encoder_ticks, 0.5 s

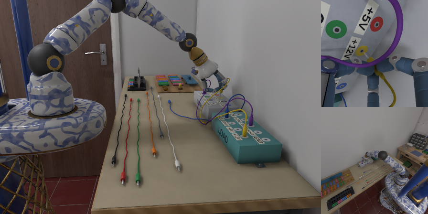R joints -43 48 -34 86 31 18 -1, 711 187 945, 61 0 -79, 79 1 61, 7, tips 0 -9 130, 12 5 132, -11 4 133. Torso joints 539. Base. Camera 361 -862 1215, 8 95 -31, 100 -8 0
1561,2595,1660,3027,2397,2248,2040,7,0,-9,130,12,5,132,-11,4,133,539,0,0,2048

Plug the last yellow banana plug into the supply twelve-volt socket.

1572,2601,1671,3029,2401,2236,2035,0,0,-7,130,3,2,127,-1,1,127,539,0,0,2048
